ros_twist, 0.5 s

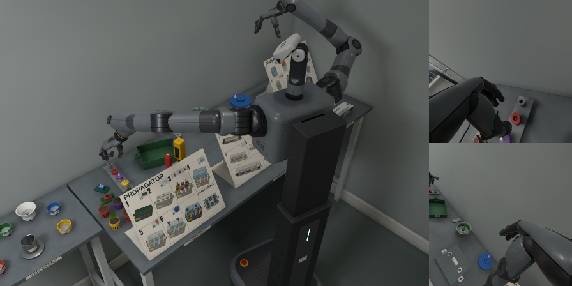R 551 -209 570, 1 0 -100, 87 50 0, 96, tips 17 -13 122, 29 106 123, 6 107 125, -18 107 121. L 558 642 121, 1 0 -100, -38 -92 0, 42, tips 17 -18 123, 26 -76 125, 6 -76 125, -13 -40 67. Base. Camera -930 845 1366, 69 -35 -64, -46 -89 -1

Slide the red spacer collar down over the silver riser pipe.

right_twist: {linear: {x: 0.000, y: 0.000, z: 0.000}, angular: {x: 0.00, y: 0.00, z: 0.00}}
right_gripper: {position: 0.096}
right_thumb: {thumb_x: 0.000, thumb_y: 0.000, thumb_z: 0.000}
right_index: {index_x: 0.000, index_y: 0.000, index_z: 0.000}
right_middle: {middle_x: 0.000, middle_y: 0.000, middle_z: 0.000}
right_ring: {ring_x: 0.000, ring_y: 0.000, ring_z: 0.000}
left_twist: {linear: {x: -0.005, y: 0.018, z: -0.092}, angular: {x: 0.00, y: 0.00, z: 0.14}}
left_gripper: {position: 0.042}
left_thumb: {thumb_x: 0.000, thumb_y: 0.000, thumb_z: 0.000}
left_index: {index_x: 0.000, index_y: 0.000, index_z: 0.000}
left_middle: {middle_x: 0.000, middle_y: 0.000, middle_z: 0.000}
left_ring: {ring_x: 0.000, ring_y: 0.000, ring_z: 0.000}
cmd_vel: {linear: {x: 0.000, y: 0.000}, angular: {z: 0.000}}
